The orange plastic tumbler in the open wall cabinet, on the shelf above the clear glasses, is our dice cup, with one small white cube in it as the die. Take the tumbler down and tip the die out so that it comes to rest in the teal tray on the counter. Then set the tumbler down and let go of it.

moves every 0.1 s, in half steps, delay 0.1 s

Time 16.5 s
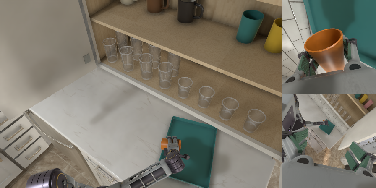C550 R503617181516555582597477496112e439661094 L530781393502566575498575434068e437769316

L504514498503502535500
L505508497505500534500
L505502497507500533500
L508496498507500533500
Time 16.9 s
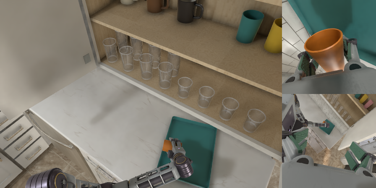C550 R503617181516555582597477496112e439661094 L531785392485561578477574437068e444766319

L508494498506500536500
L508492498506498536500
L510492497507498533500
L509492500507500533500e541472516
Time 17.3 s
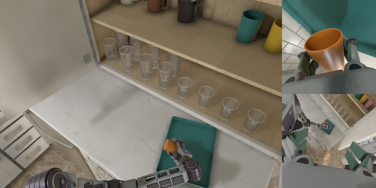C550 R503617181516555582597477496112e439661094 L533784391470551581458569441068e453761322

L509492500507500533500
L507492501506500531500
L508492498505500529500
L506492499504500525500
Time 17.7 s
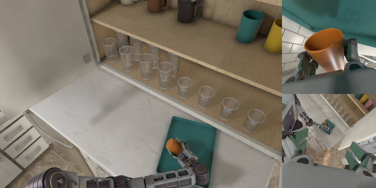C550 R503617181516555582597477496112e439661094 L536783391458537583442559444068e461756324

L504494498503500519500
L502496499501500511500
L498498501500500504500
hold
